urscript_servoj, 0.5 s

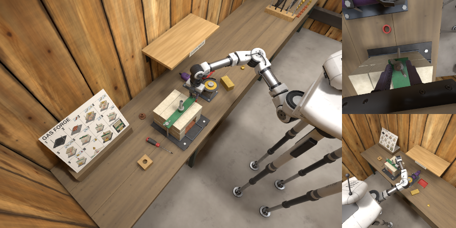R joints 29 108 -93 91 -72 87 145, 761 163 192, 0 0 -100, -99 -10 0, 34. Torso joints 654. Base. Camera 346 868 1252, 35 -40 -85, -77 -64 -1
servoj([0.5057, 1.8828, -1.6219, 1.5859, -1.2576, 1.5198, 2.5326])
rq_move(177)
set_torso([0.654])
set_base([0.000, 0.000, 0.0000])

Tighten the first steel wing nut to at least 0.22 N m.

servoj([0.4897, 1.9165, -1.5850, 1.5431, -1.2266, 1.5701, 2.4508])
